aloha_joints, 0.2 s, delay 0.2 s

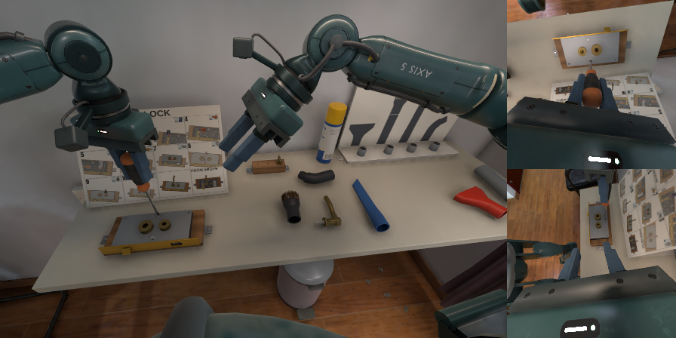R joints 95 50 -78 115 -62 63 -26, 398 -53 223, 0 69 -72, 100 0 0, 43. L joints 101 33 -87 97 100 -97 -141, 458 118 165, 0 0 -100, 45 89 0, 25. Torso joints 251. Base. Head -14 41. Camera 110 -21 441, 73 -19 -66, -25 -97 0
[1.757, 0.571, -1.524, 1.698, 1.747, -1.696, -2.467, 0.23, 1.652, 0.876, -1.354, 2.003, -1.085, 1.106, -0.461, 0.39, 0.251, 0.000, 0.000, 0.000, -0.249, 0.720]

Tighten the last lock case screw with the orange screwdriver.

[1.790, 0.571, -1.545, 1.697, 1.765, -1.695, -2.062, 0.00, 1.655, 0.875, -1.352, 2.001, -1.082, 1.108, -0.460, 0.39, 0.250, 0.000, 0.000, 0.000, -0.249, 0.720]
